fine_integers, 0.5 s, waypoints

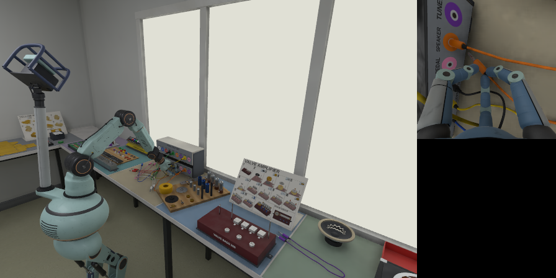R 563 -268 30, 44 -40 -80, -62 51 -60, 12, tips 0 -25 146, 9 2 145, -8 2 144. Base. Camera -872 -1080 857, 89 33 -31, 35 -94 2
56335,-26821,3040,-11753,25095,-8491,1205,0,-2457,14650,920,218,14452,-790,155,14361,0,0,0

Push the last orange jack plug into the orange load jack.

50756,-23311,12420,-14073,24163,-9139,0,0,-2477,14655,-80,80,13892,358,15,13749,1,0,-1
